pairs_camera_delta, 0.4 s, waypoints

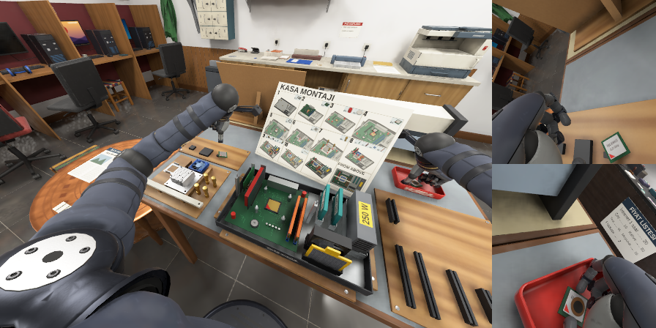R 614 73 603, 0 73 68, 99 -10 11, 20, tips 17 23 106, 17 71 107, 6 45 65, -10 42 57, -22 41 52. L -102 -107 647, -24 72 65, 14 69 -71, 28, tips 16 -17 106, 16 -77 108, 6 -43 74, -10 -40 66, -22 -40 60. Base. Camera 1263, 0 -73 -68

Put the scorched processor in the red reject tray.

R: position x=+0 y=+1 z=+1 rotation rx=-0.1 ry=-0.2 rz=+0.0 grip=+5 thumb thumb_x=+0 thumb_y=-3 thumb_z=+0 index index_x=+0 index_y=+2 index_z=+0 middle middle_x=+0 middle_y=+0 middle_z=+0 ring ring_x=+0 ring_y=+0 ring_z=+0 little little_x=+0 little_y=+0 little_z=+0 | L: position x=+0 y=+0 z=+0 thumb thumb_x=+0 thumb_y=+0 thumb_z=+0 index index_x=+0 index_y=+1 index_z=+1 middle middle_x=+0 middle_y=+0 middle_z=+0 ring ring_x=+0 ring_y=+0 ring_z=+0 little little_x=+0 little_y=+0 little_z=+0 | base forward=+0 left=+0 turn_left=+0.0
